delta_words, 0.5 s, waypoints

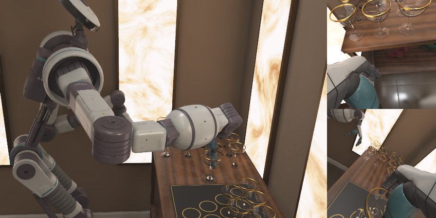R 224 738 1326, 0 100 1, 0 -1 100, 76, tips 21 2 154, 30 98 155, 6 98 154. L -195 985 1907, -31 87 -39, -81 -46 -37, 119, tips 21 14 152, 30 -130 154, 6 -130 154. Base. Camera 1732, 1 38 93, 100 -4 0

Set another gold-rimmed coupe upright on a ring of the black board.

R right 9 down 52 near 71 ccw 9 close 15t502509501i500492499m500498500 L right 0 tipaway 0i500500500m500500500 B500500500
